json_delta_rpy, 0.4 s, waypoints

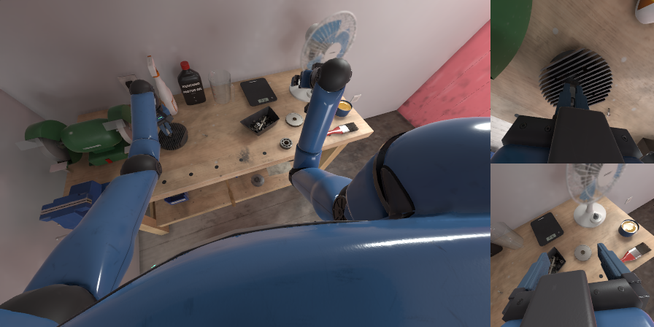R 553 -416 1178, 71 -30 -64, -39 -92 0, 94. L 706 165 951, 0 0 -100, 44 -90 0, 11. Camera 92 -21 1585, 46 -15 -88, -32 -95 0

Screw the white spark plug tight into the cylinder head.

{"right": {"position": {"x": 0.5, "y": 0.0, "z": -0.4}}, "left": {"position": {"x": 0.5, "y": -0.1, "z": -1.2}, "rotation": {"roll": 0.0, "pitch": 0.0, "yaw": -52.9}, "grip": 0.09}}
